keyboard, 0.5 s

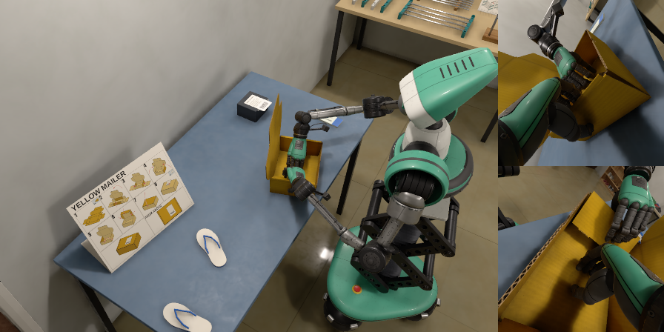R 225 1445 1304, 0 100 0, -20 0 -98, 30, tips 15 25 124, 21 68 125, 4 71 125, -13 72 122, -27 74 109. L 177 1404 1176, -33 88 34, -19 29 -94, 43, tips 16 -15 124, 21 -74 126, 4 -72 125, -12 -68 122, -27 -71 109. Base. Camera 1462, 0 74 67, 100 0 0

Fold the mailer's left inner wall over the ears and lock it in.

R> z4 L> a1 f3 s7 i2 q2 j7 x33 thumb 0 -11 -2 index 0 9 -1 middle 0 7 -1 ring 0 7 0 little 0 6 0
